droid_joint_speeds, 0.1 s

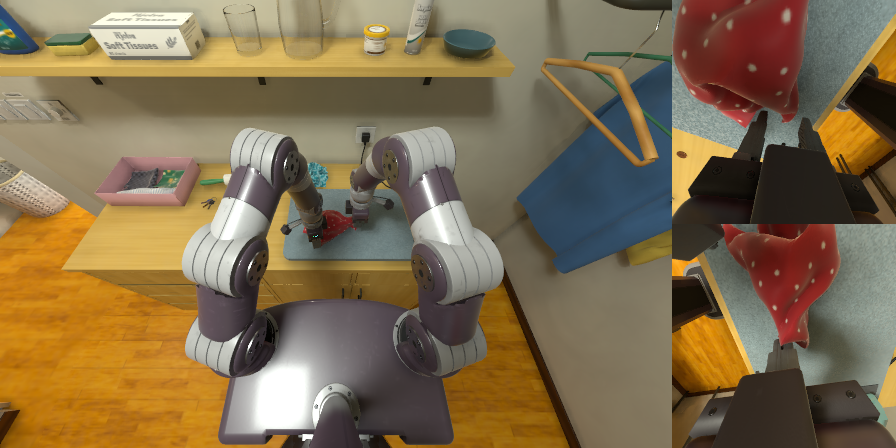R joints -16 30 26 92 0 32 -73, 449 -76 1003, 0 0 -100, 100 0 0, 2. L joints -18 36 21 106 -2 17 -55, 409 77 957, 2 0 -100, -97 -26 -2, 46. Torso joints 816. Base. Head 0 57. Camera 13 0 1679, 54 0 -84, 0 -100 0

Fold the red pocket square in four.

[0.00, 0.01, 0.00, -0.01, 0.00, 0.00, 0.00, 0.98, -0.01, 0.21, 0.02, -0.15, 0.24, 0.00, -0.17, 0.57, 0.000, 0.000, 0.000, 0.00, 0.00, 0.00]
